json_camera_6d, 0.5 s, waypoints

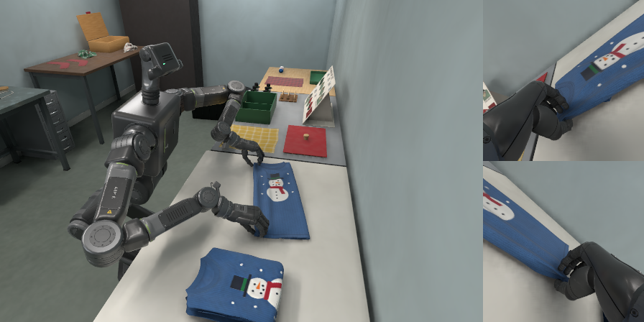R 55 236 991, 37 79 49, 93 -31 -20, 17, tips 15 30 124, 21 62 125, 4 63 125, -12 62 122, -28 63 109. L 64 11 1351, 29 81 51, -96 24 16, 19, tips 15 -29 124, 21 -64 125, 4 -64 125, -12 -64 122, -28 -65 109. Base. Camera 747, 1 -85 -53
{"right": {"position": [0.055, 0.236, 0.991], "rotation": [0.008, -0.529, 0.849, 0.931, -0.307, -0.200], "gripper": 0.017, "thumb": [0.015, 0.030, 0.124], "index": [0.021, 0.062, 0.125], "middle": [0.004, 0.063, 0.125], "ring": [-0.012, 0.062, 0.122], "little": [-0.028, 0.063, 0.109]}, "left": {"position": [0.064, 0.011, 1.351], "rotation": [-0.007, 0.532, -0.846, -0.957, 0.243, 0.160], "gripper": 0.019, "thumb": [0.015, -0.029, 0.124], "index": [0.021, -0.064, 0.125], "middle": [0.004, -0.064, 0.125], "ring": [-0.012, -0.064, 0.122], "little": [-0.028, -0.065, 0.109]}, "base": [0.000, 0.000, 0.000]}

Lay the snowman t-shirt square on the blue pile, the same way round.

{"right": {"position": [0.050, 0.232, 0.989], "rotation": [0.008, -0.529, 0.849, 0.931, -0.307, -0.200], "gripper": 0.033, "thumb": [0.015, 0.021, 0.124], "index": [0.021, 0.073, 0.125], "middle": [0.004, 0.073, 0.125], "ring": [-0.012, 0.073, 0.122], "little": [-0.028, 0.076, 0.109]}, "left": {"position": [0.059, 0.006, 1.349], "rotation": [-0.007, 0.532, -0.846, -0.957, 0.243, 0.161], "gripper": 0.034, "thumb": [0.015, -0.020, 0.124], "index": [0.021, -0.073, 0.125], "middle": [0.004, -0.073, 0.125], "ring": [-0.012, -0.074, 0.122], "little": [-0.028, -0.076, 0.109]}, "base": [0.000, 0.000, 0.000]}
